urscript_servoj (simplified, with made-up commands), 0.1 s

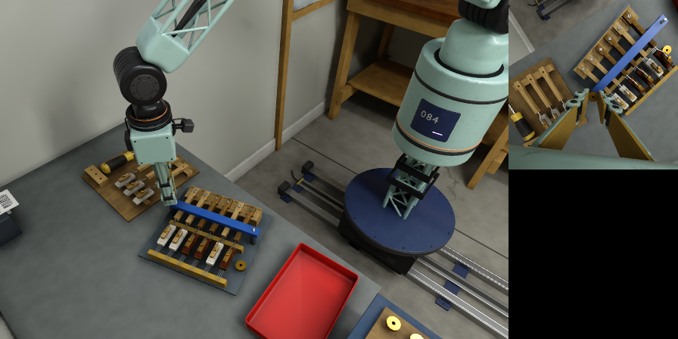R joints 24 60 73 0 47 -167, 909 -389 98, 0 0 -100, 60 80 0, 23. Torso joints 148. Base. Camera 1205 156 785, -53 -46 -72, -66 75 1
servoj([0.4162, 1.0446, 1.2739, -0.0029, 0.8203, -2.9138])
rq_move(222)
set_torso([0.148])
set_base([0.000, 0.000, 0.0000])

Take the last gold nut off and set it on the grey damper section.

servoj([0.4114, 1.0353, 1.2537, -0.0034, 0.8498, -2.8695])
rq_move(234)
